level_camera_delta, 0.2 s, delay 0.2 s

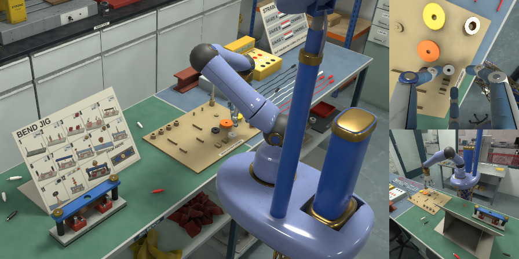R 240 1128 1677, 1 100 -1, 59 -1 -81, 52, tips 0 -34 146, 30 17 146, -29 17 146. Base. Camera 1218, 3 58 82, 100 -5 0

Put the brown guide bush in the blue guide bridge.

R569521565502517500500t500500500i500500500m500500500
